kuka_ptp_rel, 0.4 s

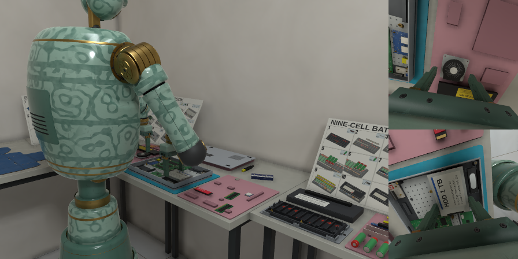R joints 24 25 -56 115 79 -131 22, 307 -105 42, -1 -1 -100, -100 2 1, 69. L joints 65 48 -93 105 87 -85 87, 398 229 51, 1 0 -100, 0 100 0, 75. Torso joints 398. Base. Camera -538 -1046 506, 70 68 -22, 70 -71 1

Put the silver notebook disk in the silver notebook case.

R: PTP_REL {A1 -0.83, A2 -0.05, A3 -0.06, A4 -1.57, A5 -2.84, A6 2.91, A7 -2.79}
R: GRIP(59.1)
L: PTP_REL {A1 0.01, A2 -0.05, A3 0.00, A4 -0.06, A5 0.03, A6 -0.02, A7 -0.01}
